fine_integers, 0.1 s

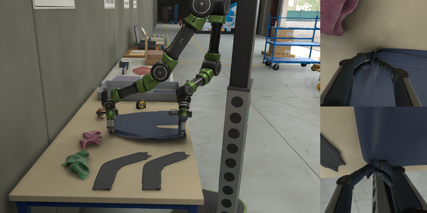R 159 202 887, 4 1 -100, 35 -94 1, 0, tips 0 -11 145, 12 4 146, -12 3 146. L 583 245 852, 0 -3 -100, 34 -94 3, 0, tips 0 7 145, 12 -10 147, -12 -10 146. Base. Camera -242 1648 1556, 33 -89 -32, -94 -35 2
15894,20214,88718,-30905,-5533,-712,0,0,-1094,14482,1151,369,14642,-1152,294,14615,58281,24544,85238,30678,5425,6,0,0,707,14462,1151,-971,14731,-1152,-1030,14615,0,0,0

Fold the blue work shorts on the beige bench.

16503,18961,92057,-30421,-5563,-985,0,0,1707,12799,1151,-1847,13390,-1152,-1907,13362,58277,24347,86448,31014,5476,-77,0,0,-2051,12720,1151,1484,13469,-1151,1184,13513,-7,-3,-3
